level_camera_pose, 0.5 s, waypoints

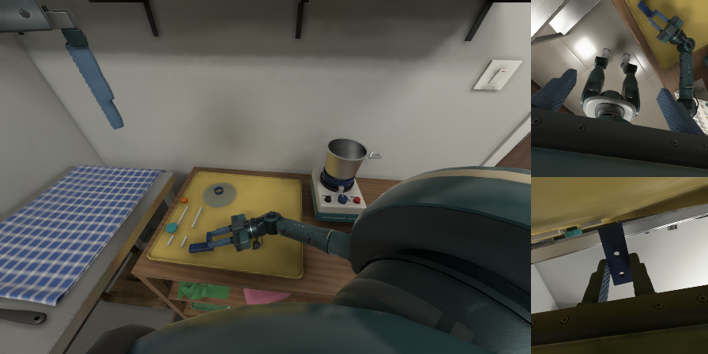R -176 578 336, -97 14 -21, 21 0 -98, 27. L -211 88 161, 0 100 0, 82 0 57, 110. Base. Head -35 42. Camera 1424, 0 67 74, 100 0 0
R456645334403514479521500402027 L447522290500600500582500557110 B500500500 E500500

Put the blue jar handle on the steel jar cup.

R469622334408533479521496402017
